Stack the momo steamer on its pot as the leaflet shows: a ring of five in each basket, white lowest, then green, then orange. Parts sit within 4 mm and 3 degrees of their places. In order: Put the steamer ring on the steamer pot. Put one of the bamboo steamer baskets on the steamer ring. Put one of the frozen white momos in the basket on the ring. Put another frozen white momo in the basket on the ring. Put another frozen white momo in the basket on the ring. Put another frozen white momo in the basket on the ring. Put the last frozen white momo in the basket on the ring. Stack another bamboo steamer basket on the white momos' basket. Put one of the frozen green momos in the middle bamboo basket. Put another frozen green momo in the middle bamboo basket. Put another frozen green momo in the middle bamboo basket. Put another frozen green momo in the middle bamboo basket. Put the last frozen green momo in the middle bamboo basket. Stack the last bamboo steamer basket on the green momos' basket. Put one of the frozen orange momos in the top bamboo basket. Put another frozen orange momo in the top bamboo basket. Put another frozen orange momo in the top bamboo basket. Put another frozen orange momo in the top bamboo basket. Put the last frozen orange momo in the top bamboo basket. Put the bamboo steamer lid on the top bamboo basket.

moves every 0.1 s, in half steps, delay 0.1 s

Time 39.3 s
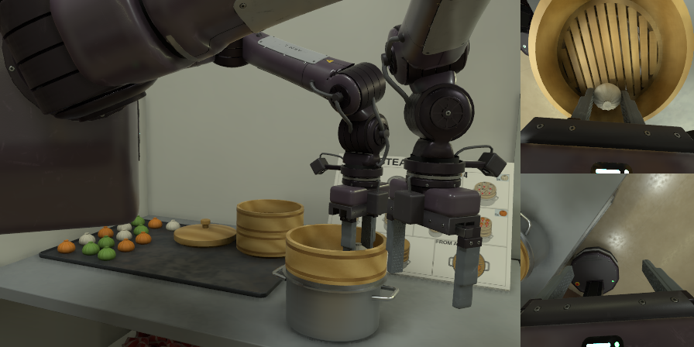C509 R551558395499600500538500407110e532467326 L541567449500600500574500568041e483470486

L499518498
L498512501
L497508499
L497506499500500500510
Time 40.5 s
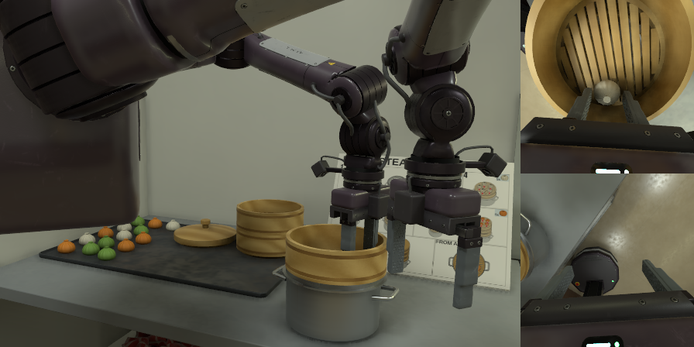C509 R551558395499600500538500407110e532467326 L541565448500600500574500567049e482467486

L476440524
L454464546500502500503
L437484566500504500500
L428494580500506500500
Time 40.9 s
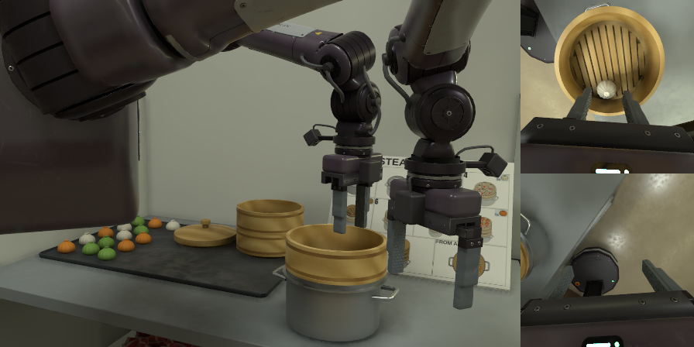C509 R551558394499600500538501407110e532467326 L535554455500600500575500567049e472461496

L423498582501506502500e433494562
L424500580501508502500e431494554
L425506577501510502500e429502550
L425512577501508502500e427510546
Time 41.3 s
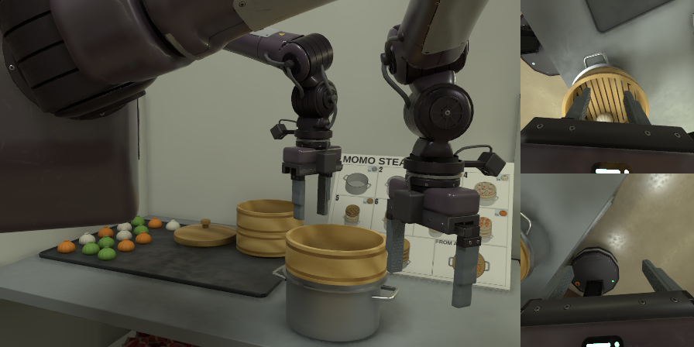C509 R551557395499600500538500407110e532467326 L519554474500600501578500562052e455461510

L425518577502508504500
L427526576503508501500
L427534573503508501500
L428538571503510501500
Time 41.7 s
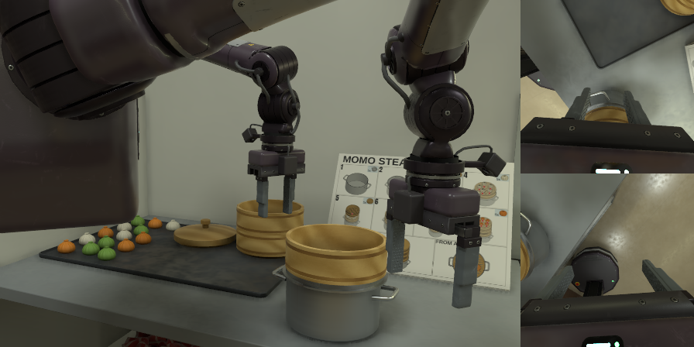C509 R551558395499600500538500407110e532467326 L503559491499600502582500557052e437466519

L430542570503510501500e431528520
L430546570503508501500e431532515
L431546567503508501500e427552515
L431546567503508501500e427564511
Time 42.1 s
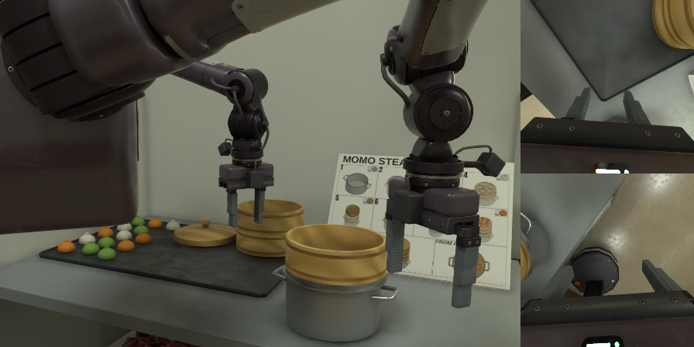C509 R551558395499600500538500407110e532467326 L487569507499600503586500551052e419475523

L431546567503508501500e428562504
L429544568503510501500e428556496
L428540571503510501500e434544489
L427534571503508501500
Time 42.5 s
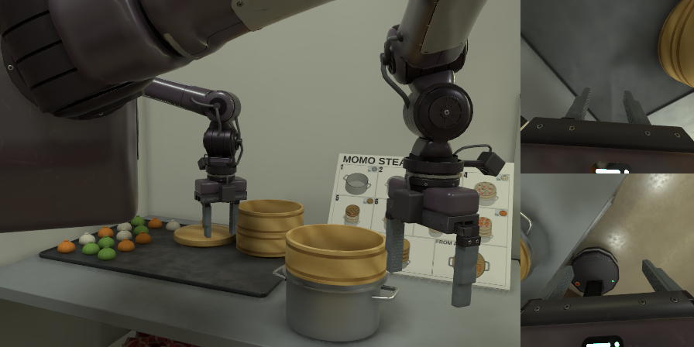C509 R551558395500600500538500407110e532467326 L472579522498600504589500545052e402488523

L427528571503508501500
L427522573503510501500e451516483
L427514576503510501500e458506483
L424508575503508501500e460502484
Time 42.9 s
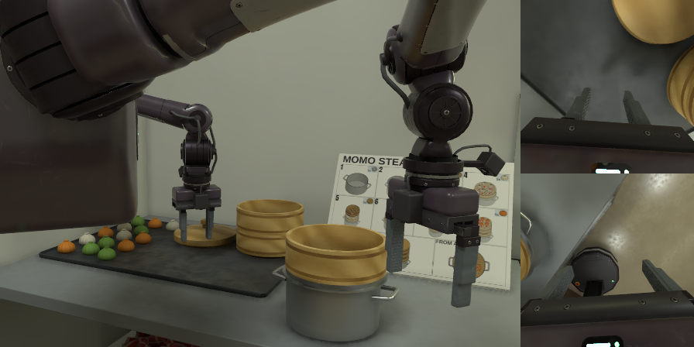C509 R551557395500600500538500407110e532467327 L456585539498600505592500539052e389492518

L424502575503508501500e467504483
L426498574503510501500e475506486
L427496576503510501500e481502489
L425498577503508501500e490502494
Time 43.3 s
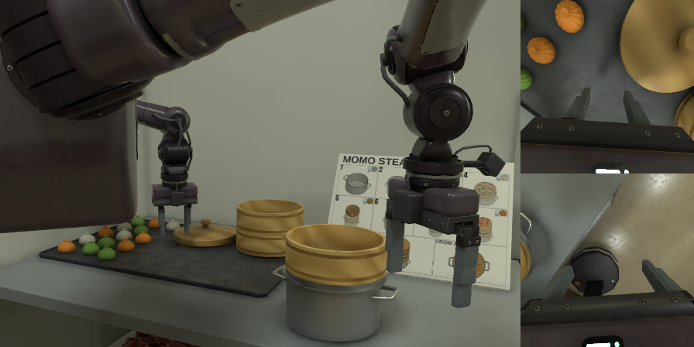C509 R551557395500600500538500407110e532467326 L437586559498600507595500531052e382493514

L425498577503508501500
L427498576503510501500
L424498575503510501500
L427496576504508500500
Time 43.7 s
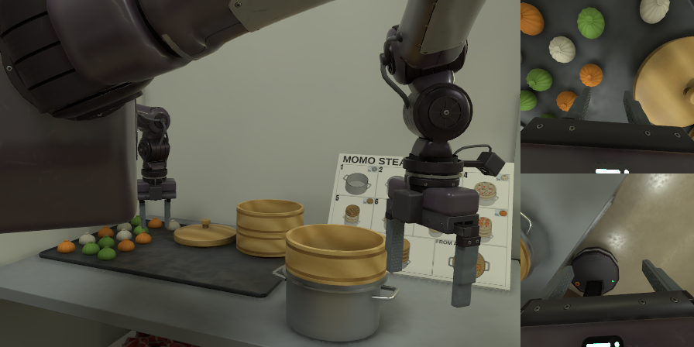C509 R551557395500600500538500407110e532467326 L422587575498600508597500525052e382493514

L427496576504508500500
L426498574503508501500
L427500571
L430498570503504501500
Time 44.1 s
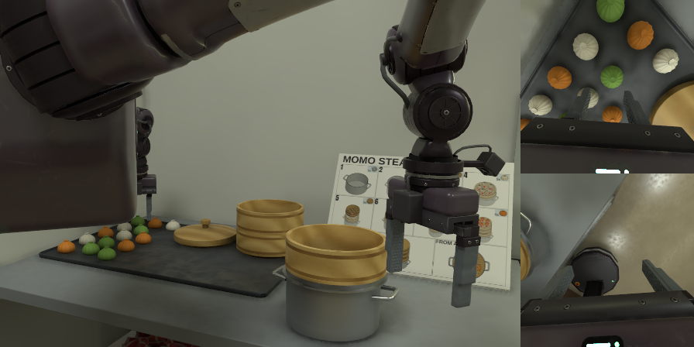C509 R551557395500600500538500407110e532467326 L404587594499600509598500520052e391491519

L446498557
L463500537
L481500516
hold
